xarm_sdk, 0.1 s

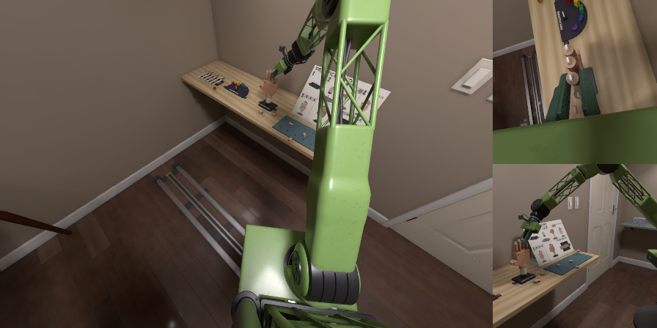R 1043 168 215, 38 53 -76, 80 -60 -2, 17. Base. Camera 12 203 725, 57 7 -82, 12 -99 0
arm.set_servo_cartesian([1042.6, 167.7, 214.7, -178.8, -40.5, 52.5])
arm.set_gripper_position(136)
base.move(0.0, 0.0, 0.0)

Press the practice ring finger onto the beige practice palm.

arm.set_servo_cartesian([1042.8, 167.7, 209.8, -178.7, -40.5, 52.5])
arm.set_gripper_position(0)
base.move(0.0, 0.1, 0.0)
